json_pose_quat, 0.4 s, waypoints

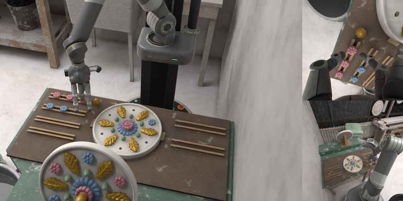R 391 -328 848, 0 0 -100, 94 34 0, 41, tips 0 -33 176, 30 125 157, 0 31 178, -30 125 157. Camera 1484 138 1959, -70 -8 -70, -16 99 4
{"arm": {"position": [0.391, -0.328, 0.848], "rotation": [0.002, -0.576, -0.818, -0.001], "gripper": 0.041, "thumb": [0.000, -0.033, 0.176], "index": [0.030, 0.125, 0.157], "middle": [0.000, 0.031, 0.178], "ring": [-0.030, 0.125, 0.157]}}

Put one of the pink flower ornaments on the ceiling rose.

{"arm": {"position": [0.390, -0.328, 0.813], "rotation": [0.000, -0.576, -0.818, 0.000], "gripper": 0.040, "thumb": [0.000, -0.034, 0.175], "index": [0.030, 0.126, 0.156], "middle": [0.000, 0.030, 0.178]}}
